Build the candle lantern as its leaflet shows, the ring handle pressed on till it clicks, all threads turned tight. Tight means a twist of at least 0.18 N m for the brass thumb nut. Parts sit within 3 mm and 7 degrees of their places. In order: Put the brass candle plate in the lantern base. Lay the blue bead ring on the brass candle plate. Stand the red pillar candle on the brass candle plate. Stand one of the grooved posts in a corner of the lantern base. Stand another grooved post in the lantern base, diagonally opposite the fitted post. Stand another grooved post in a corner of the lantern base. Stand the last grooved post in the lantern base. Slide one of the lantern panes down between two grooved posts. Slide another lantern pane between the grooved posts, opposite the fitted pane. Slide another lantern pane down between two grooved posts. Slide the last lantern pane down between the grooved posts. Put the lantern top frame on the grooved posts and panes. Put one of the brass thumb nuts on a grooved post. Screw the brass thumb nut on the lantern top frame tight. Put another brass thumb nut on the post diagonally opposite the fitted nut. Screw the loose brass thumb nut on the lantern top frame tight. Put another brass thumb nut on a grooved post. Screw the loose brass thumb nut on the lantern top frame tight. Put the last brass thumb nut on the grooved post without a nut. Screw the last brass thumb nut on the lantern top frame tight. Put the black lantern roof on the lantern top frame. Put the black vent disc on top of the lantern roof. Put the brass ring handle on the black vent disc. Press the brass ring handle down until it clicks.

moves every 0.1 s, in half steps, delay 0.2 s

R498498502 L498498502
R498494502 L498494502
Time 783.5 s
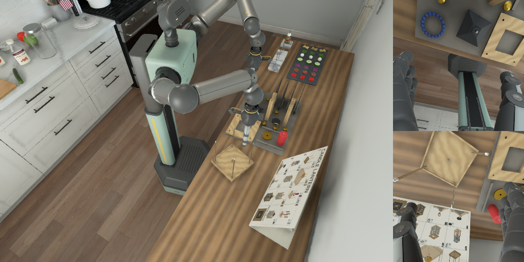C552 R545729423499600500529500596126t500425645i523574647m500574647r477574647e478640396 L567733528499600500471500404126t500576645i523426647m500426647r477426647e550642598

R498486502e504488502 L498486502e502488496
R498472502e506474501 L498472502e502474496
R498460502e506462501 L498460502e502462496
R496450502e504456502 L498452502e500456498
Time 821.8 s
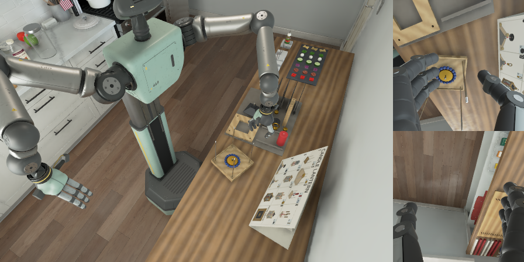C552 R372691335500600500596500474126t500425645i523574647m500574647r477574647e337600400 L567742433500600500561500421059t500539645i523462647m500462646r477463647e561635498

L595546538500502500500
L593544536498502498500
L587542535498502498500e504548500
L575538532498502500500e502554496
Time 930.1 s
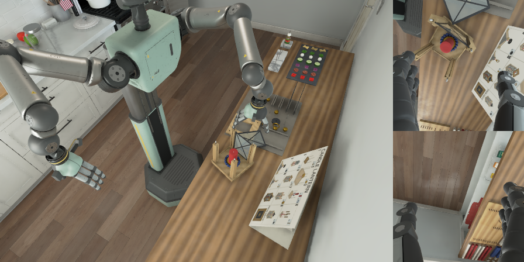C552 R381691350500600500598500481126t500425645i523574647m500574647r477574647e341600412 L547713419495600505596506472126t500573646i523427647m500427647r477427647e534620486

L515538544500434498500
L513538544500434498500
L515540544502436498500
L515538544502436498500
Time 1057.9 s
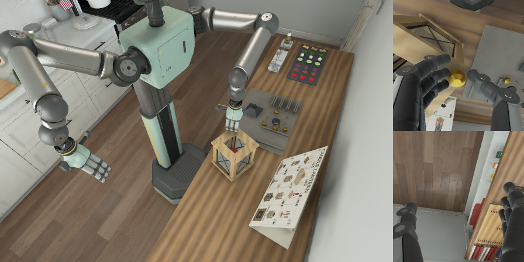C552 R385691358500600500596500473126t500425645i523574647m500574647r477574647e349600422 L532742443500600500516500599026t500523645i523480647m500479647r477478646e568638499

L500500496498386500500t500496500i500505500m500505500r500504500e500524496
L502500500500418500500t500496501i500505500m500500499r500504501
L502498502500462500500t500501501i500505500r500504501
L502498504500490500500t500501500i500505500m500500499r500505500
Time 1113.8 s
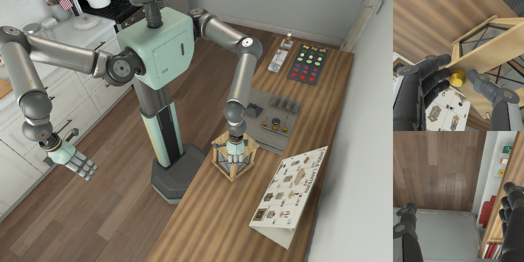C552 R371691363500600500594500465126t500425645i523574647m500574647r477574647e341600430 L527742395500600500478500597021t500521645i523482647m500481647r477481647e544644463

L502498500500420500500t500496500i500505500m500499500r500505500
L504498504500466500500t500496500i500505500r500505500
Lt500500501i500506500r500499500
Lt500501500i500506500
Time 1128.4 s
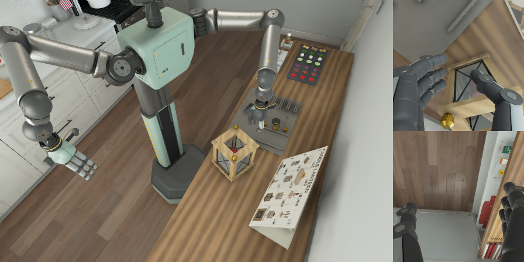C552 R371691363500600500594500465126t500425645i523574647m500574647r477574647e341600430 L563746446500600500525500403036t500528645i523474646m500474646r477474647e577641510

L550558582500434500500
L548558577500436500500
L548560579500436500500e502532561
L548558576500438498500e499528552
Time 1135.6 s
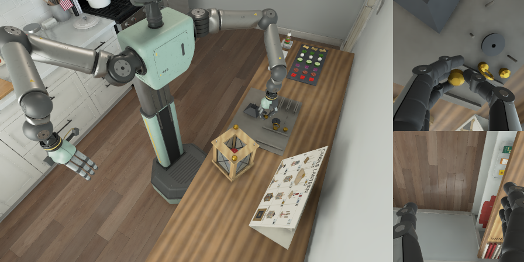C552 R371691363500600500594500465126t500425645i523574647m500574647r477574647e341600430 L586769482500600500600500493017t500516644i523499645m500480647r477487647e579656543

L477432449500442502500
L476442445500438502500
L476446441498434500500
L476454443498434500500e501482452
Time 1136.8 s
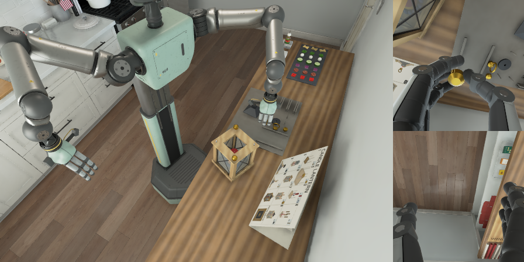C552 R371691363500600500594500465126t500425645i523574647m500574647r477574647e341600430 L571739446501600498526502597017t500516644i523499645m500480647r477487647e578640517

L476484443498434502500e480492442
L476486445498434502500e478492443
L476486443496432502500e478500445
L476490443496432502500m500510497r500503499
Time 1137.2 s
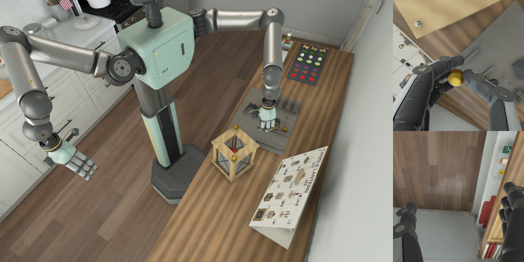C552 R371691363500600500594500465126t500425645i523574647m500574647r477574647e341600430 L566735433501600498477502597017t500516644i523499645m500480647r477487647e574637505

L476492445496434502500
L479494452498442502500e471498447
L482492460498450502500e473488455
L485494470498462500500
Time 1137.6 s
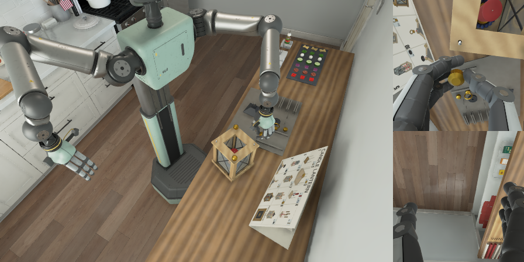C552 R371691363500600500594500465126t500425645i523574647m500574647r477574647e341600430 L561733421501600496433503574017t500516644i523499645m500481647r477487647e570638494

L490496483498474500500
L497496494t500496499i500499500m500509497r500501500
hold
L500500504500500500500
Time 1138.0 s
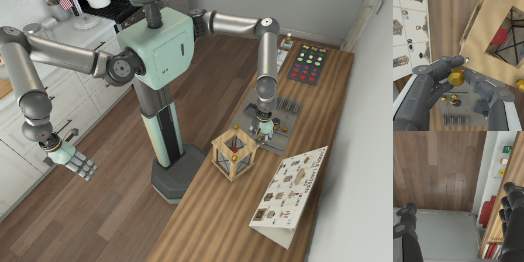C552 R371691363500600500594500465126t500425645i523574647m500574647r477574647e341600430 L559733414502600496417504555017t500516644i523499645m500481647r477487647e566637487

Lt500495498m500508497
hold
L488504503502500502500
L476510503506500505500
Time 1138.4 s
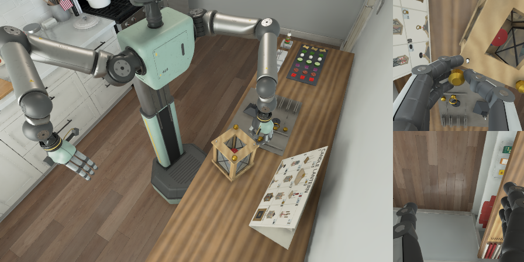C552 R371691363500600500594500465126t500425645i523574647m500574647r477574647e341600430 L559733414502600496417503555018t500516645i523498645m500481646r477487647e565637486

L473516505506500505500
L477518504506500503500
L488518503
L496514504
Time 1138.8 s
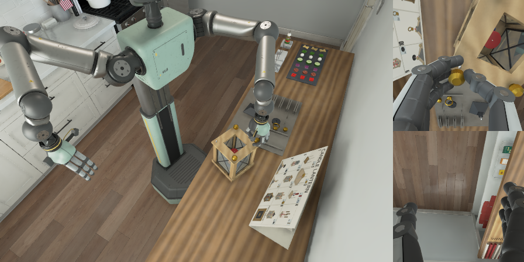C552 R371691363500600500594500465126t500425645i523574647m500574647r477574647e341600430 L553736414499600500417499555018t500517645i523498645m500481646r477487647e564640483

L500514504
L500512504
hold
hold
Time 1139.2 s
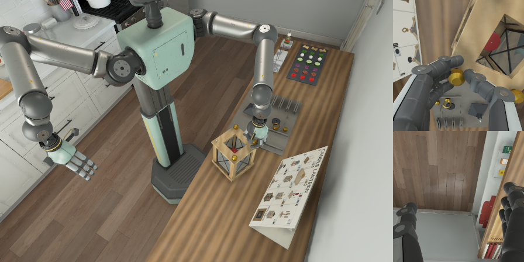C552 R371691363500600500594500465126t500425645i523574647m500574647r477574647e341600430 L553740414499600501417498555018t500517645i523498645m500481646r477487647e563642482

hold
hold
L502498504
hold
hold
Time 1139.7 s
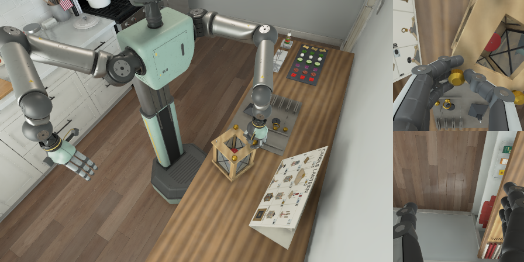C552 R371691363500600500594500465126t500425645i523574647m500574647r477574647e341600430 L553740414499600501417499555018t500517645i523498645m500481646r477487647e563642482

hold
L500500504
L500502504
L500504504
L500504504500508500500
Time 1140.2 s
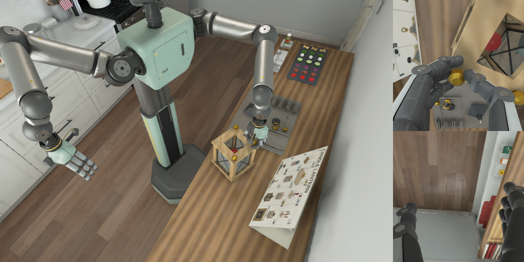C552 R371691363500600500594500465126t500425645i523574647m500574647r477574647e341600430 L553740414499600501417499555018t500517645i523498645m500481646r477487647e563642482

L499502508500548500500
L499500510500592500500t500493498i500501500m500508498e494472497
L499500512500614500500t500492497r500502499e491468493
L501500512500618500500m500509498e490466495
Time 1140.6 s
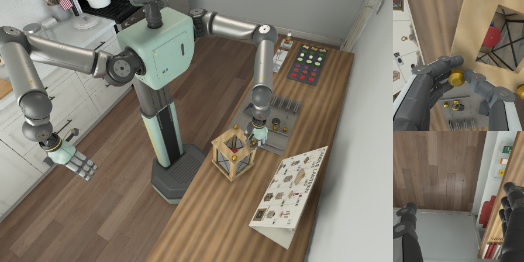C552 R371691363500600500594500465126t500425645i523574647m500574647r477574647e341600430 L553741415499600501441499581017t500516645i523498645m500481646r477487647e563640482

L505500513500620500500
L505500511500620500500m500509497
L507500509500620498500
L509500509500620498500e485466492
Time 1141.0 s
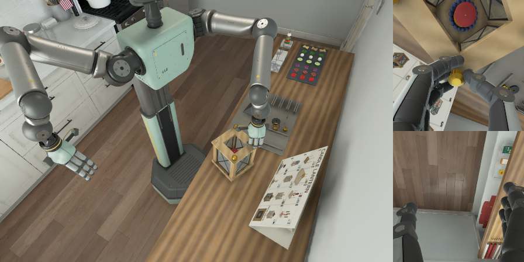C552 R371691363500600500594500465126t500425645i523574647m500574647r477574647e341600430 L553741416500600501514499599017t500516644i523499645m500481646r477487647e561635482

L511500507500620500500e481462490
L512498505500620500500e481466490
L512498501500620500500e479470488
L510500499500620498500e477472488
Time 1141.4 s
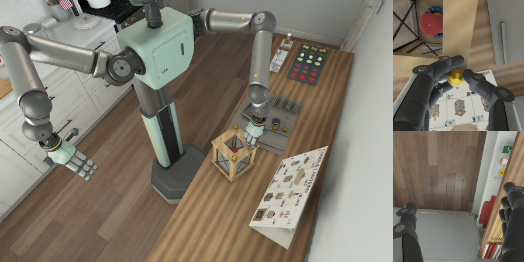C552 R371691363500600500594500465126t500425645i523574647m500574647r477574647e341600430 L554741418501600501585499552017t500515644i523499645m500481646r477487647e559627481

L510498497500618498500e485486490
L508498497500614500500e492494495
L507500495500614500500e502506500
L507500495498614498500e500508496
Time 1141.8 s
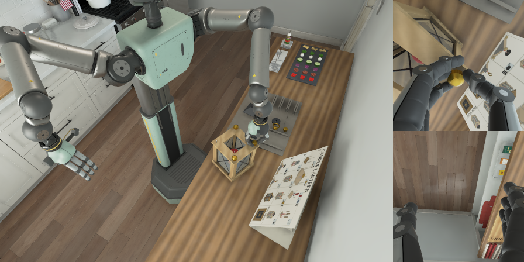C552 R371691363500600500594500465126t500425645i523574647m500574647r477574647e341600430 L556741417501600500595499468017t500515644i523499645m500481646r477487647e555622479

L505498494498614498500e500508496
L503498494500614498500e499508494
L501500494500614500500e500510496
L499498494500616500500e502514496
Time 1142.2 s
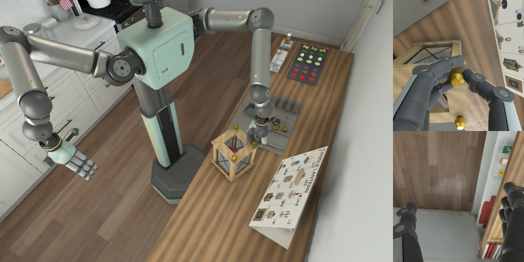C552 R371691363500600500594500465126t500425645i523574647m500574647r477574647e341600430 L557741416500600499539499408016t500515644i523499645m500481646r477486647e556623479

L496498496500614500500e500512496
L494500497500614498500e499510494
L494498497498614498500e500510496
L494498499500614500500t500495498e500510496
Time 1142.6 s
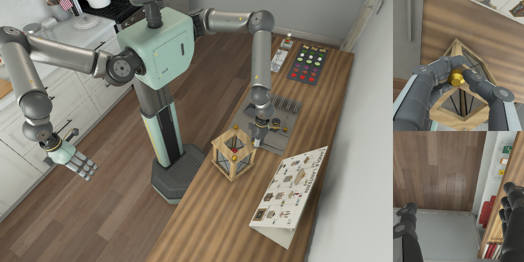C552 R371691363500600500594500465126t500425645i523574647m500574647r477574647e341600430 L556741414499600499448499415016t500515644i523499645m500481646r477487647e556625478

L494498501500614500500t500494498m500510497r500503499e500510496
L492500503500616500500
L493500505500598500500t500496499m500505499r500502500e489492491
L496498504500558500500t500499500m500501500r500499500
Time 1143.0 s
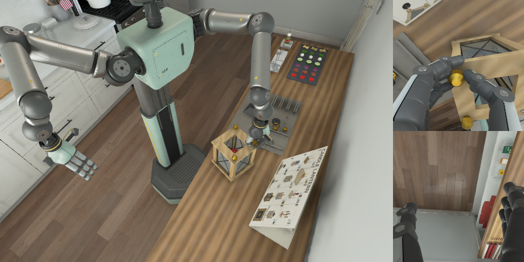C552 R371691363500600500594500465126t500425645i523574647m500574647r477574647e341600430 L555741413499600500404499472016t500516644i523499645m500482646r477487646e556627478

L500498504500522500500t500500499i500499500m500499500
L500500504t500501500m500499500r500499500
Li500498500m500499500r500498500
Lt500501500i500498500m500498500r500498500
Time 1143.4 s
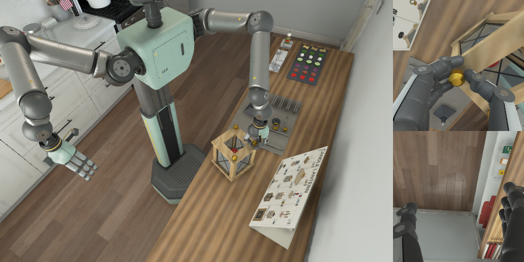C552 R371691363500600500594500465126t500425645i523574647m500574647r477574647e341600430 L554741414499600500400499509019t500517645i523499645m500481646r477486647e555625477

Lt500504500i500495500m500495500r500495500
Lt500507500i500490501m500494500r500492500
Li500486501m500496500r500494500
Lt500503500i500486501r500497500
Li500490501m500501500
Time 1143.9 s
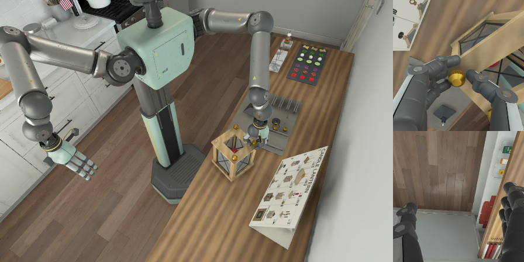C552 R371691363500600500594500465126t500425645i523574647m500574647r477574647e341600430 L554741414499600500400499509028t500522645i523492645m500476646r477481647e555625477

L500498502498496500500t500499500i500494501m500502500
L502498502498482500500m500503500
L504498502500442500500m500503500e517530508
L508498503500404502500
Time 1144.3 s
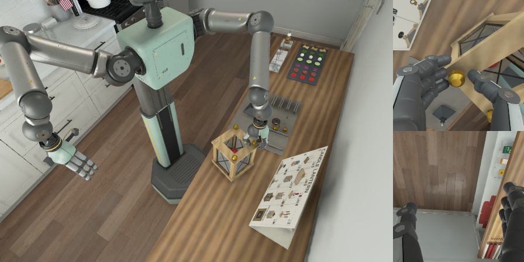C552 R371691363500600500594500465126t500425645i523574647m500574647r477574647e341600430 L554741414499600500400499506030t500523645i523480646m500476646r477479647e555625477

L510500505500388502500m500502500
L509498507500386500500
L505498509500384500500
L505498509500384500500
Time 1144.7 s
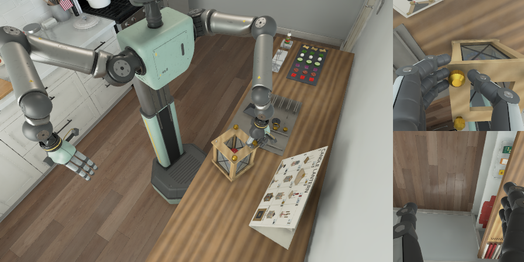C552 R371691363500600500594500465126t500425645i523574647m500574647r477574647e341600430 L555741414498600499419498441027t500523645i523480647m500479646r477479647e560632480

L505500511502384500500
L503498512502382500500e508522505
L501498512500384500500e506516505
L499498512500382500500
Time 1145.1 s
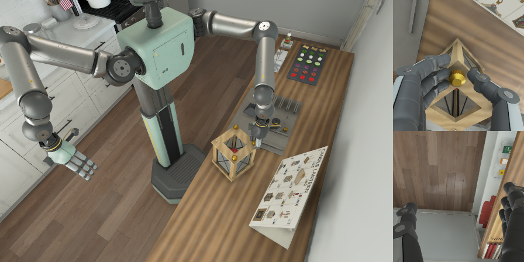C552 R371691363500600500594500465126t500425645i523574647m500574647r477574647e341600430 L556741415499600500493500400026t500523645i523480647m500479646r477479647e563638483

L497500512500384500500e507522507
L495498512500384502500e502504502
L495498510500384502500e500502500
L493498507500384500500e498498498
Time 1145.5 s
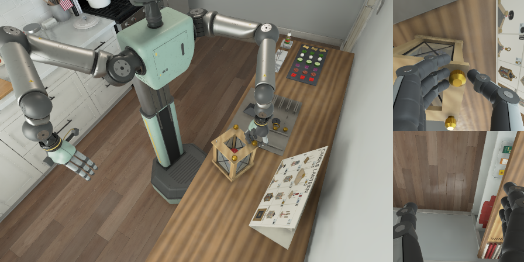C552 R371691363500600500594500465126t500425645i523574647m500574647r477574647e341600430 L556741417500600500579500439026t500523645i523480647m500479646r477479647e565642485

L491500505500382500500e498502498
L492498503500386500500e496498496
L494498503500384502500e496496496
L494498501500384502500e497500494
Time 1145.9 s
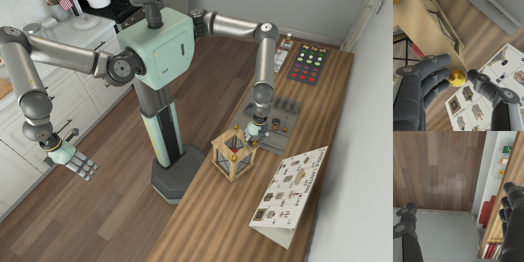C552 R371691363500600500594500465126t500425645i523574647m500574647r477574647e341601430 L554741418500600500598500520026t500523645i523480647m500479646r477479647e565642485

L494500501500382500500e495502491
L494500497500384500500e493494491
L494498495500384500500e493494491
L496496496500384500500t500498500i500502500m500502500r500502500e495504491
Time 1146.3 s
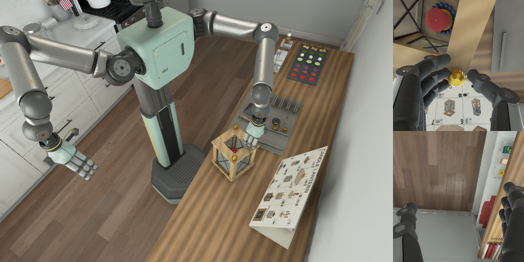C552 R371691363500600500594500465126t500425645i523574647m500574647r477574647e341600430 L553741417500600500548500588026t500523645i523480647m500479647r477479647e565641484

L498498496498382500500t500495500i500505500m500505500r500505500e493502489
L500500496498382500500e495506491
L502498496500382500500t500495500i500505500m500499500r500505500
L502498498500396502500t500498500i500505500m500499500r500505500e498522496
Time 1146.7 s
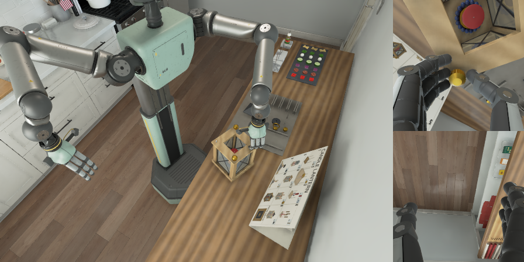C552 R371691363500600500594500465126t500425645i523574647m500574647r477574647e341600430 L553741415500600500474500597022t500520645i523482647m500481647r477481647e564641483

L502500502500438502500t500501500i500505500r500505500
L502498502498478500500i500505500r500505500
Li500505500r500505500
L500498504i500505500r500506500
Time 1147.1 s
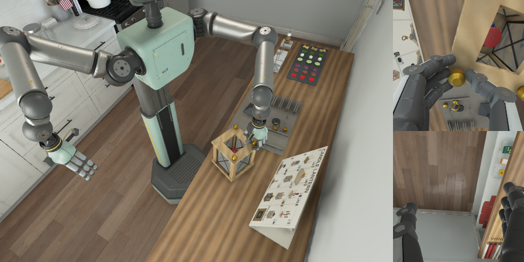C552 R371691363500600500594500465126t500425645i523574647m500574647r477574647e341600430 L553741414499600500424500565022t500520645i523488647m500480647r477487647e564644483

L500498504500502500500i500505500r500501500
L500498504500506500500t500498500i500501500m500501500r500502499
L498500504500510500500t500495498i500501499m500503499r500503498
L498498504500512500500t500494498r500504498
